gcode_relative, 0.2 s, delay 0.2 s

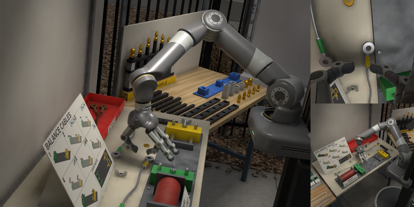R 572 132 890, -11 5 -99, -95 30 12, 34, tips 0 -30 158, 30 125 157, 0 27 160, -30 125 157. Camera 548 1756 1751, 0 -93 -38, -99 -5 13

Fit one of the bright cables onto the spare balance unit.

G91 G1 X-2.9 Y4.7 Z-1.3 A0.0 B0.0 C1.7 S34.3
